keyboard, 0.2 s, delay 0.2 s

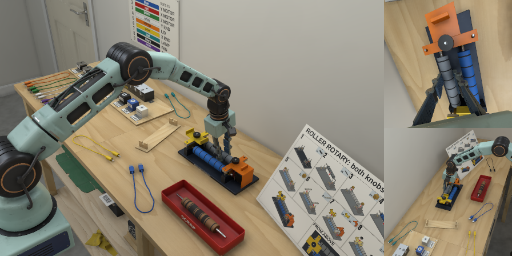R 132 835 1078, 15 98 13, -74 19 -64, 29. Base. Camera 888, 1 56 83, 100 -2 0

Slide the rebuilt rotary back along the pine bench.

> d11 w11 x28
